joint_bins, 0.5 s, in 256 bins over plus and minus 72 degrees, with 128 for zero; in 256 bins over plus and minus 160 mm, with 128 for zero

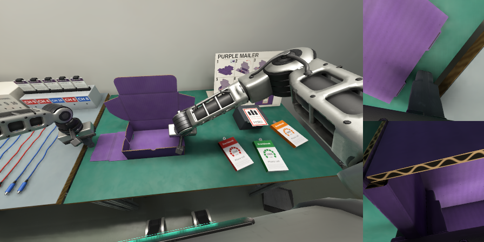R joints 87 17 -125 101 51 -60 107, 448 -65 23, 41 -3 -91, 7 100 -1, 9. L joints 79 54 -111 80 88 -61 43, 463 363 12, 0 2 -100, -28 96 2, 0. Torso joints 433. Base. Head -9 50. Camera 113 -12 522, 64 -10 -76, -15 -99 0

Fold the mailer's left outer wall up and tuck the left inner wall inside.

128 128 128 128 128 128 128 21 128 129 131 130 132 127 126 0 128 128 128 128 128 128
